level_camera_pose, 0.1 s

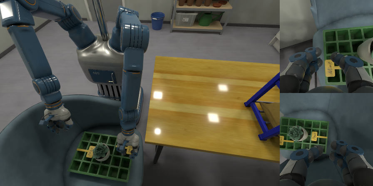R -380 557 243, -2 91 -42, -99 3 10, 14, tips 0 -19 114, 15 18 116, -15 18 116. L -79 681 161, -6 83 -55, -99 4 17, 18, tips 0 21 115, 15 -20 117, -15 -20 117. Camera 1292, -2 78 62, 100 3 0
R405639311498591458401503510014t500500500i500500500m500500500 L480670290494583445401504517018t500500500i500500500m500500500

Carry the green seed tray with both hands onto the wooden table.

R406652311494592461401500515019t500497501i500502501m500502501 L482674289496584446401505516020t500501500m500499501
